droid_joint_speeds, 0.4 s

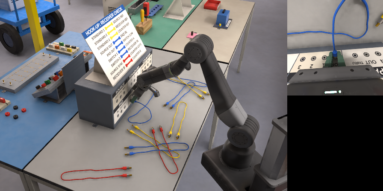R joints -33 43 82 7 28 -13, 612 297 68, 36 30 -88, -64 76 0, 14. Torso joints 451. Camera -656 863 1136, 72 -36 -60, -44 -90 0

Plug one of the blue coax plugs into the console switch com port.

[0.00, 0.00, -0.01, -0.01, 0.01, 0.00, 0.77, 0.000]
